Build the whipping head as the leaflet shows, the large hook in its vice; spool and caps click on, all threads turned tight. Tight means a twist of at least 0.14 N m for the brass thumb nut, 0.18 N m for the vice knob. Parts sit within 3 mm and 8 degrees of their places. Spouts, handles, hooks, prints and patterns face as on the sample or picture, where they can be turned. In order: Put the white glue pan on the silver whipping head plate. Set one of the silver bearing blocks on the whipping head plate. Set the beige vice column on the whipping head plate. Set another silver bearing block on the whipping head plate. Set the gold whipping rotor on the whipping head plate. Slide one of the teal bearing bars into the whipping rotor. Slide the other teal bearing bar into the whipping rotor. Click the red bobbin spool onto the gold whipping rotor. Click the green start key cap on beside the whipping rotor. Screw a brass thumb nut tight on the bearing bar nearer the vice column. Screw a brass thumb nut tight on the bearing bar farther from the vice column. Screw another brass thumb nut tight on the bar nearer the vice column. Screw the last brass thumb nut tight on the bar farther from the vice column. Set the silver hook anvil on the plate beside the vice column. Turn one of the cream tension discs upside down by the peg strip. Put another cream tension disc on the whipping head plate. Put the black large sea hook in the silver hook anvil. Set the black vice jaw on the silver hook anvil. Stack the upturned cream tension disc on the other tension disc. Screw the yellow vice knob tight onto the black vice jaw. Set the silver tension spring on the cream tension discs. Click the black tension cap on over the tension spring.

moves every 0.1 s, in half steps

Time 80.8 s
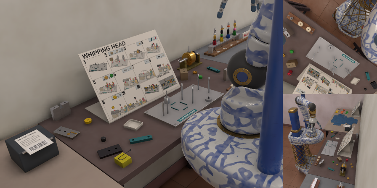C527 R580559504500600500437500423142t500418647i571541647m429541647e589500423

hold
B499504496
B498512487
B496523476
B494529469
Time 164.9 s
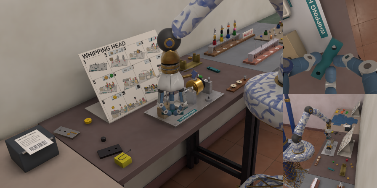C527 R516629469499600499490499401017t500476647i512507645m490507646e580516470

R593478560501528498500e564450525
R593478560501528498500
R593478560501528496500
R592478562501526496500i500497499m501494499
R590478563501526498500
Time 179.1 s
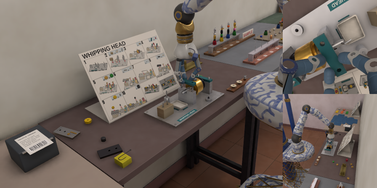C527 R531620512500600499404500526020t500484646i520512646m487507645e585512472

R500512500498500501500
R499512502
R501510502498500501500
R502510501498498501500
R500510500498498501500
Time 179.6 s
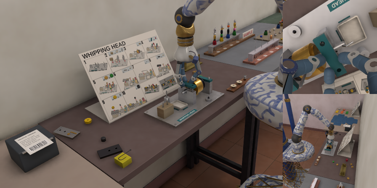C527 R531623512499600497403500526020t500484646i520512646m487507645e583512474

R500510500t500501499
R500510500498500501500
R500510500
R500512500
R500510500
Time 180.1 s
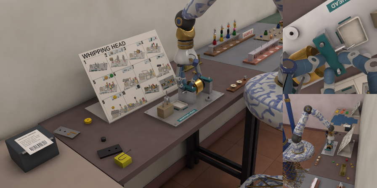C527 R531626512498600495403500526020t500484645i520512646m487507645e582513475

R502506501t500501500
R500500500
hold
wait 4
Rm504501499
Ri497498499m502500500
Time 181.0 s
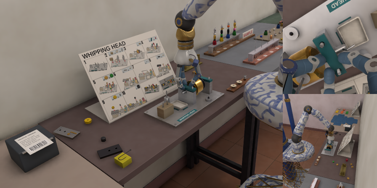C527 R531626512499600495403500526020t500484645i520512646m487507645e582513475

Rt500499500i501500500m499500500
Ri501501500m499501500
Rt500498500i501501500m498501500
Rt500497500i502501500m498502500
Rt500495500i503502500m496503500
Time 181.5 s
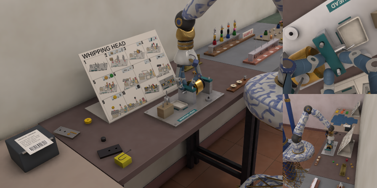C527 R531627512498600495403500526024t500482645i522513647m484507645e582513475

Rt500490501i504502500m493505501
Rt500489502i501500500m494505501
Rt500489502m495504501
Rt500491502
hold
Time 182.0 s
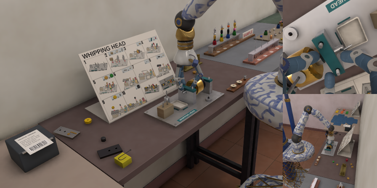C527 R531626512498600495403500526038t500472646i524514647m477513646e581513475

R503500503
hold
hold
R503480503t500494501i502501500m498502500
R503456503501498498500t500493502m497502500
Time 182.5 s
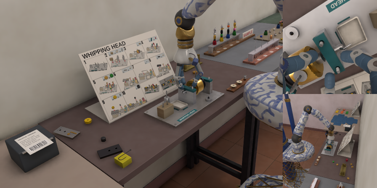C527 R531624512499600495403500526042t500468647i524514647m476514646e582513475

R504428507502496499500t500494501i502501500
R502412513502494501500t500501500
R506406531500494500500t500504499e543472517
R509410555501494498500t500505499e529480523
R514430581502492499500e510488530
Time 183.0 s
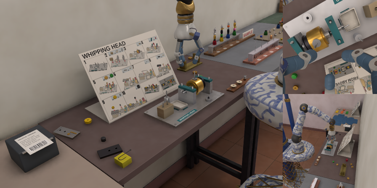C527 R532602520499600496402500521044t500469647i526515647m474515646e593506478

R517454599e493498538
R520478610502494501500e476508541
R519492614501492498500
R519500614502492499500
R519504616502494501500
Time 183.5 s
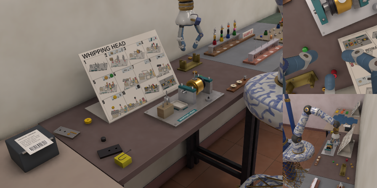C527 R537598549500600497401500514044t500470647i526515647m474515646e587508489

R513512612502494501500
R503522611502494501500
R491540604504494501500
R481556594504494501500e444560565
R467570580504492501500
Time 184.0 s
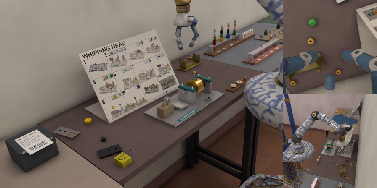C527 R536607576500600498400500509044t500470647i526515647m474515646e574519507

R456582566504492501500
R448588556504494501500
R442586544502494501500
R438572520502494501500
R438554497503494503500
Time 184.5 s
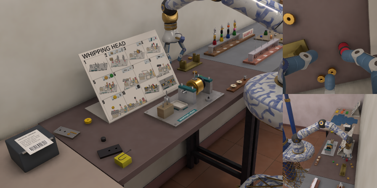C527 R522628587501600499400501502044t500470647i526515647m474515646e563538521

R449536481503496503500
R466522480
R483512487
hold
hold
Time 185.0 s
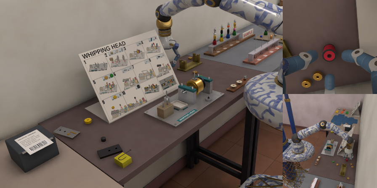C527 R516632584500600500400500501044t500470647i526515647m474515646e560543520

hold
R502518499e493510496
R503536497
R503542497
R502536499
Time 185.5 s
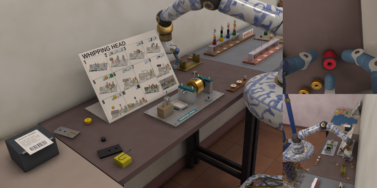C527 R517639583500600500400500501044t500470647i526515647m474515646e558545520

R500522500
hold
hold
Rt500503500i497498500m502499500
Rt500505500i495497500m504498500
Rt500505500
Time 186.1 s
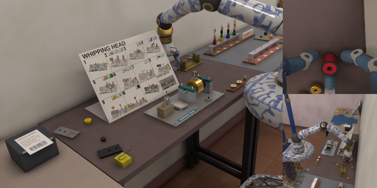C527 R516641583500600500400500501039t500473647i524514647m475514646e558547521

Rt500505500i495497500m504498500
Rt500505500i495497500m504498500
Rt500505500i495497500m504498500
Rt500505500i495497500m504497500
Rt500505500i495497500m504497500
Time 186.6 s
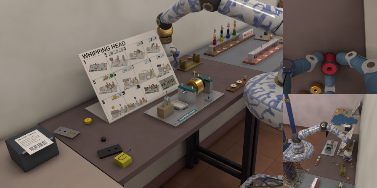C527 R516641583500600500400500501025t500480647i517510647m481511647e558547521

Rt500501500i499499500m504497500
Rt500502499i497498498m501499499
Rt500509495i488493493m511494494
Rt500516492i480488488m518490489
Rt500516492m519490489
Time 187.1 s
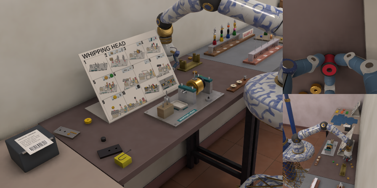C527 R516641583500600500400500501020t500483646i514508646m483510646e558547521

Rt500515493
Rm518490490
hold
hold
R502486501
R503474503
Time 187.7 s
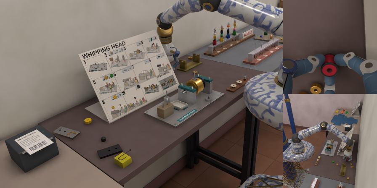C527 R517640583500600500400500501019t500483646i514508646m483510646e558546520

R515468515
R531466523
R550458514
R562446493e526442476
R565434469t500515493i480489489m519488489e531428457
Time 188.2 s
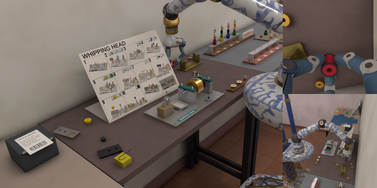C527 R524631586500600500400500501019t500483646i514508646m483510646e563537519

R561426453t500517491i478488486m522487486e536422446
R552428436t500519490i476487484m524486484
R543434423t500520489i475486483m526486483
R534446410
R524458401
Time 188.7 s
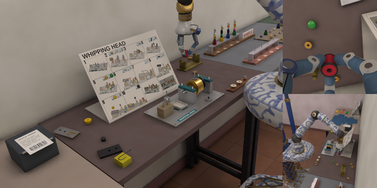C527 R539613569499600501400499501018t500483646i514508646m483509646e575517503

R515470392e550454429
R505480389e547464432
R499486387e547470439
R497490389e548474447
R498494393e546478455
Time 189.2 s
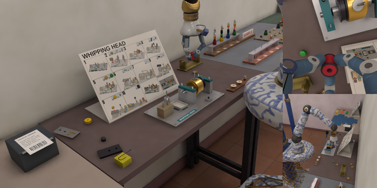C527 R540607541499600501400499501018t500483646i514508646m483510646e589507487

R496496399
R496498413
R497500430t500518491i477488485m523486485
R498504449t500514494i482491490m518489490
R499508466
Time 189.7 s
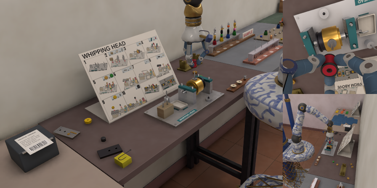C527 R540607520500600501400500501019t500483646i514508646m483509646e598503480

R501506484
R500502494t500514493
hold
hold
hold
R502502501
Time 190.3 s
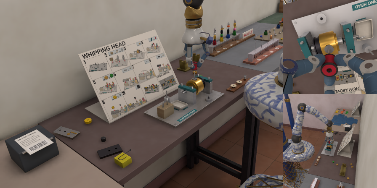C527 R540608518500600500400500501019t500483646i514509646m483509646e598503479

R502508499
R502510499502500501500
R502510499
R502510499
R500512500
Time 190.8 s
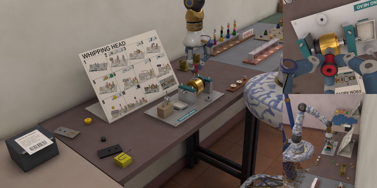C527 R540611517500600501400500501019t500483646i514509646m483509646e597504479

R498512499502500501500
R500510500
hold
Ri483490490m520490489
hold
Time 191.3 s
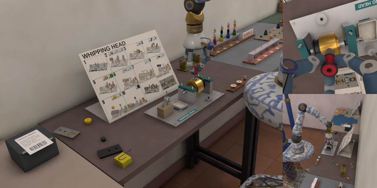C527 R540612518499600502400499501019t500483646i514508646m483510646e596504478

hold
R500510500
R500518500
R500520500
R500514500
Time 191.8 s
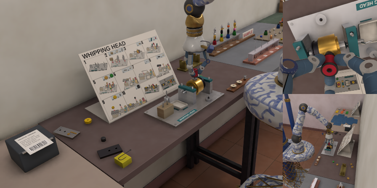C527 R540616518500600502400499501019t500483646i514508646m483510646e594505478

R500508500
hold
hold
hold
R500504500t499520489i476487484m525485483
R500508500t499521488i474486483m527485482
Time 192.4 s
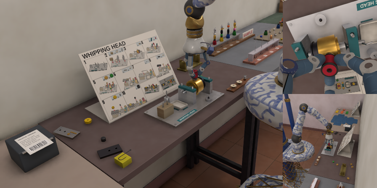C527 R540617518499600502400499501019t500484646i514508646m483510646e593505478

R500510500t499521488m527484481
R500510500e492506493
R500510500e492506493
R501514498t499523487i471484479m530482478e490506497
R500516500t499525484i468482475m533481474e490506499
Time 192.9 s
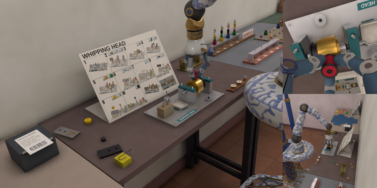C527 R540618518499600502400499501018t500484645i513508646m483510645e592506477

R498520499t500528482i465479470m535480472e488508499
Re488508499
R501518498i466480471
hold
hold
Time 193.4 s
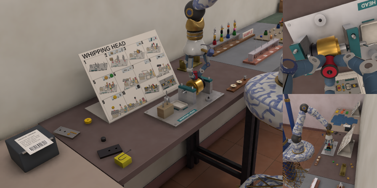C527 R540619518499600502400499501017t500485645i513508645m483510645e592506477

hold
R498506499t500525484i468481474m533481475
R498496499t500522487i472483479m529483480
R498496499t500520489i475485482m527485483
R501496498t500518490i477487484m524487485
Rt500515493i480489488m521489488
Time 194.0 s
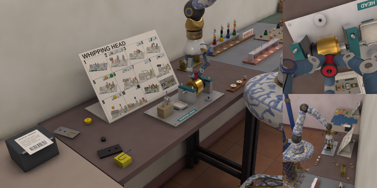C527 R540618517499600502400499501018t500484645i513508645m483509646e592506477

Rt500512494i484491491m517491491
Rt500510496i487493494m513493494
Rt500504498i495497497m505497498
Rt500500499i500500499m500500499
Rt500499499i501500499m499501499
Rt500499499i501501499
Rt500499500i501501500m499501500
Rt500495500i506504500m496503500
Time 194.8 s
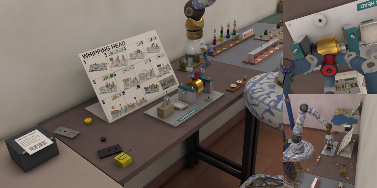C527 R540618517499600502400499501024t500481645i516509646m480511646e593506477

Rt500493501i508504501m494504501
Rt500493501i507504501m496503501
hold
hold
hold
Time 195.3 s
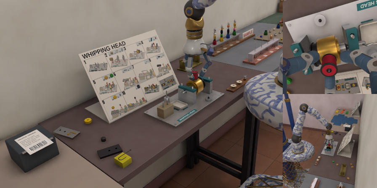C527 R540618517499600502400499501039t500473646i523514647m475514647e593506477

R500482500
R501462502
R504444516
R510436532e533484516
R516444559e521488523
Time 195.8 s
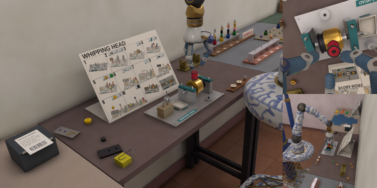C527 R541606522499600502400499501039t500473647i524514647m475514647e599503480

R522460581500498500500t500502500i498499500m503498500e504494528
R524478590500494500500t500504499i495497498m505497498e489500530
R523490586500486500500t500502500i498499500m502499500
R524498588501472498500t500504499i495497498m505497498
R525504593501458498500t500508497i489494496m511493496
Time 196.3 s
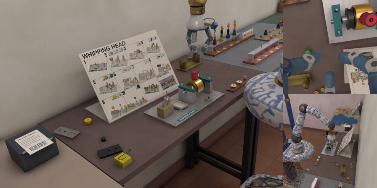C527 R547602545499600501401500486029t500477646i519511645m480511646e597503488

R526512597500448500500t500499501i501501501m499500501
R527526595500444500500
R523550586502444501500t500495502
R517572570502444501500
R510588545502444501500m499501500e455534547
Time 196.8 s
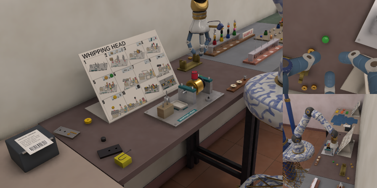C527 R553612565499600500416500445033t500475647i521512647m479512647e587508503

R505596524500446500500i501500500
R502592509500450500500
R501582502502458501500
R501560498502468501500
R501540498502478501500
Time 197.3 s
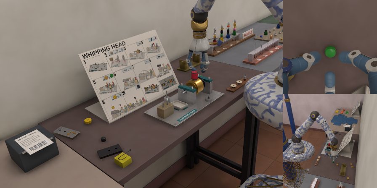C527 R554633568500600500445500416034t500475647i522512647m478513647e579516513

R500520500
R500506500500496500500
hold
hold
R501514498
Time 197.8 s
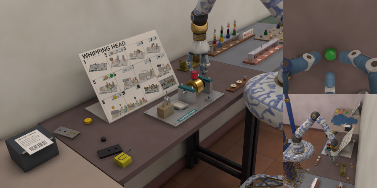C527 R554636568500600500450500414034t500475647i522512647m478513647e578517515

R501528498
R502534499
R502528501
R501516498e491510502
Re495504496
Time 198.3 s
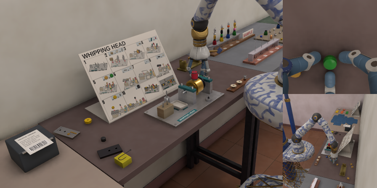C527 R554643568500600500450500414034t500475647i522512647m479513647e576520517

hold
Rt500503500i497499500m502499500
Rt500505500i495497500m504497500
Rt500505500
Rt500505500i495497500m504497500
Rt500505500i495497500m504498500
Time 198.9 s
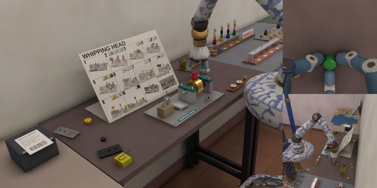C527 R554643568500600500450500414023t500480647i517510647m482510647e576521517

Rt500505500i495497500m505498500
Rt500501500i499500500m505498500
Rt500503498i496498498m503498498
Rt500506497i492495496m507496496
Rt500508496i490494494m508495495
Rt500507497i490494495
hold
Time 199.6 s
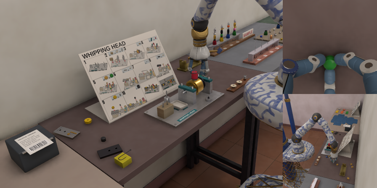C527 R554643568500600500450500414017t500483646i514508647m485508646e576521517

Ri491495496
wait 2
R500488500
R500472500500498500500
R501452498501494502500
R504436495501490502500
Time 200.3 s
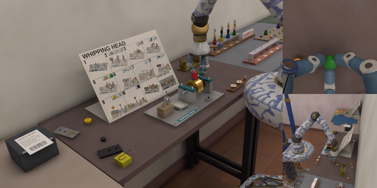C527 R554636567499600500452500412017t500483646i514509647m485508646e578517515

R507420481502486501500
R509412463502484501500e555448447
R512422437504482501500
R517442413504480501500
R522468396504480501500
